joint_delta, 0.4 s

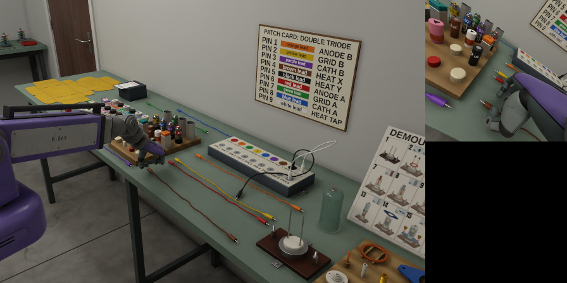R joints -11 74 22 -13 -40 34, 634 102 22, -1 13 -99, 97 -24 -4, 7, tips 18 29 104, 18 67 105, 6 36 87, -9 32 78, -18 32 70. Torso joints 714. Base. Camera -177 -829 708, 70 56 -43, 63 -78 1

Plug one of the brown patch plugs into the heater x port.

R498473506496523512499t500500500i500500499m500500500r500500500l500500499 B500500500
